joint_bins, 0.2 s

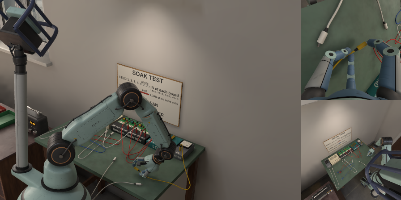R joints 40 42 106 35 59 -103, 331 -176 27, -4 58 -81, 83 47 29, 32, tips 0 -8 147, 47 27 147, -9 5 147. Torso joints 262. Base. Camera -752 -960 1131, 74 51 -45, 58 -81 3

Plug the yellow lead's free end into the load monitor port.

134 144 111 131 157 123 50 128 128 128 128 128 128 128 128 128 128 128 128 128
